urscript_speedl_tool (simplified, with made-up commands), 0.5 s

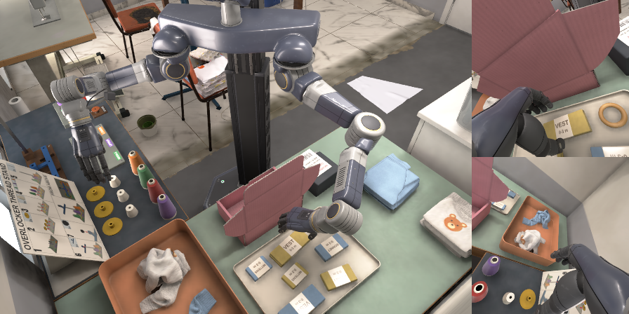R -463 781 676, 0 100 0, 34 0 -94, 96, tips 15 -12 123, 21 106 124, 4 106 125, -13 107 122, -28 104 102. L 119 961 523, 0 100 1, 79 1 -61, 59, tips 15 -12 125, 21 -87 126, 4 -87 125, -12 -90 122, -28 -92 108. Base. Camera 1077, -6 76 65, 100 8 0

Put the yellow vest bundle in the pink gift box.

right: speedl(in_tool([-0.001, -0.001, 0.000, 0.00, 0.00, 0.00]), a=5)
right: rq_move(0)
right: set_thumb([0.000, 0.000, 0.000])
right: set_index([0.000, 0.000, 0.000])
right: set_middle([0.000, 0.000, 0.000])
right: set_ring([0.000, 0.000, 0.000])
right: set_little([0.000, 0.000, 0.000])
left: speedl(in_tool([-0.039, -0.030, 0.062, 0.00, 0.00, 0.35]), a=5)
left: rq_move(71)
left: set_thumb([0.000, 0.002, 0.000])
left: set_index([0.000, 0.000, 0.000])
left: set_middle([0.000, 0.000, 0.000])
left: set_ring([0.000, 0.000, 0.000])
left: set_little([0.000, 0.000, 0.000])
set_base([0.000, 0.000, 0.000])
